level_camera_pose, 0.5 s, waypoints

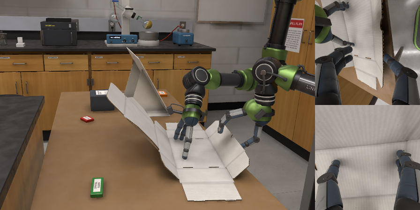R 98 447 998, -21 98 0, -7 -2 100, 126, tips 0 -76 145, 12 74 147, -12 76 146. L 249 380 922, -60 79 11, 78 61 -14, 70, tips 0 45 146, 12 -43 147, -12 -43 147. Base. Camera 464, 1 29 96, 100 -3 0
R524612499479598500493498600126t500500500i500500500m500500500 L562595480440579511578561486070t500500500i500500500m500500500 B500500500

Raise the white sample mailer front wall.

R525616500479598500493498600118t500504502m500481506 L562594480441580511578560486055t500495500 B500501500
